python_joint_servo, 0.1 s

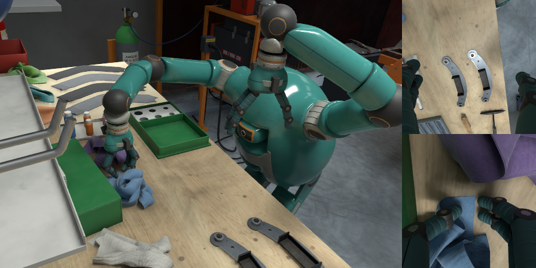R joints 125 40 -85 61 -76 89 36, 629 -76 16, 1 1 -100, -98 -18 -1, 21, tips 0 -18 144, 12 19 146, -12 19 146. L joints 160 80 -89 93 -53 115 -152, 421 252 281, 0 0 -100, -91 42 0, 126, tips 0 75 145, 12 -74 147, -12 -74 147. Torso joints 375. Base. Camera 978 697 654, -56 -66 -51, -79 61 7
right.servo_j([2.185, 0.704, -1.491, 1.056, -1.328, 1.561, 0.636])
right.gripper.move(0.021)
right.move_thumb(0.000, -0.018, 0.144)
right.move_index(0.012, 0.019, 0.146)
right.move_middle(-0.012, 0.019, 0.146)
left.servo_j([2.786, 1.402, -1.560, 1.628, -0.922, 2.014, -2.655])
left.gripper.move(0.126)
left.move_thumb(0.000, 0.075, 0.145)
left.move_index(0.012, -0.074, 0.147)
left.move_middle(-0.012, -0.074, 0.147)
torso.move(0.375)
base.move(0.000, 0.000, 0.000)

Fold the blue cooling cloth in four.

right.servo_j([2.181, 0.701, -1.493, 1.052, -1.327, 1.561, 0.634])
right.gripper.move(0.012)
right.move_thumb(0.000, -0.010, 0.141)
right.move_index(0.012, 0.013, 0.144)
right.move_middle(-0.012, 0.013, 0.144)
left.servo_j([2.785, 1.401, -1.561, 1.627, -0.922, 2.014, -2.656])
